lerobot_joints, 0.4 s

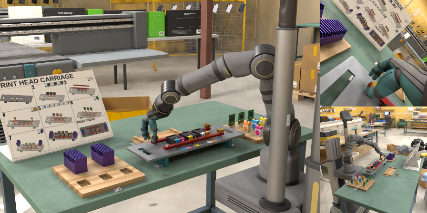R joints -108 18 -64 110 -17 37 59, 396 297 895, 0 0 -100, 100 1 0, 28, tips 12 19 105, 20 60 105, 6 60 106. Torso joints 429. Base. Camera -778 1049 1390, 80 -54 -26, -56 -83 -1
{"j1.pos": -107.8, "j2.pos": 18.3, "j3.pos": -64.4, "j4.pos": 109.8, "j5.pos": -17.0, "j6.pos": 37.1, "j7.pos": 59.1, "grip.pos": 35, "thumb_x.pos": 12.2, "thumb_y.pos": 18.6, "thumb_z.pos": 104.7, "index_x.pos": 20.3, "index_y.pos": 59.6, "index_z.pos": 105.5, "middle_x.pos": 5.6, "middle_y.pos": 59.5, "middle_z.pos": 105.5, "t1.pos": 428.6, "forward.pos": 0.0, "left.pos": 0.0, "turn_left.pos": 0.0}

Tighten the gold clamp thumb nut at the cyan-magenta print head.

{"j1.pos": -110.4, "j2.pos": 15.0, "j3.pos": -67.7, "j4.pos": 113.1, "j5.pos": -20.7, "j6.pos": 35.8, "j7.pos": 60.2, "grip.pos": 33, "thumb_x.pos": 12.4, "thumb_y.pos": 19.2, "thumb_z.pos": 104.8, "index_x.pos": 20.2, "index_y.pos": 59.4, "index_z.pos": 105.4, "middle_x.pos": 4.9, "middle_y.pos": 58.7, "middle_z.pos": 105.0, "t1.pos": 428.6, "forward.pos": 0.0, "left.pos": 0.0, "turn_left.pos": 0.0}
